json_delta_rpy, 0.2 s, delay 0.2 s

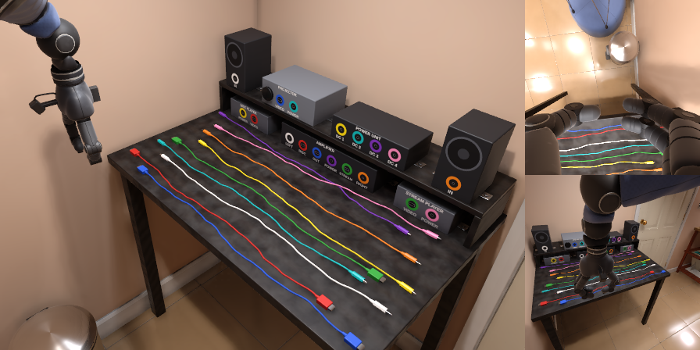R 667 191 214, 0 0 -100, 0 100 0, 31, tips 0 -29 159, 15 24 160, -15 24 160. Base. Camera 541 -715 775, 44 67 -60, 84 -54 1

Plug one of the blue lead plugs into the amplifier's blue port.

{"arm": {"position": {"x": 0.0, "y": 0.0, "z": -0.5}, "grip": 0.18}}
